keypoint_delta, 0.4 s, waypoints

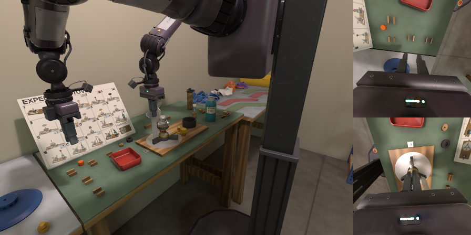R -112 271 751, 0 100 0, -74 0 67, 2. L -336 253 498, 0 100 0, 78 0 -63, 22. Base. Camera 434, -1 36 93, 100 4 0

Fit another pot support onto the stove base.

R501502500499500503505500497 L501499500499501500499500500 B500500500
